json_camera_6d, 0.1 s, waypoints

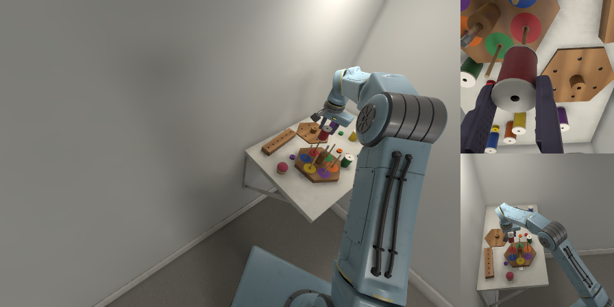R 383 -111 730, -1 64 77, -69 -56 46, 36. Base. Camera 656, 0 -65 -76
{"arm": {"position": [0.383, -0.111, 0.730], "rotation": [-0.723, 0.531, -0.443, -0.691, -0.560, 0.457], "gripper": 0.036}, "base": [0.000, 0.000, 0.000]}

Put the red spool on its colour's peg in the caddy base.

{"arm": {"position": [0.384, -0.098, 0.747], "rotation": [-0.722, 0.528, -0.447, -0.692, -0.556, 0.461], "gripper": 0.001}, "base": [0.000, 0.000, 0.000]}
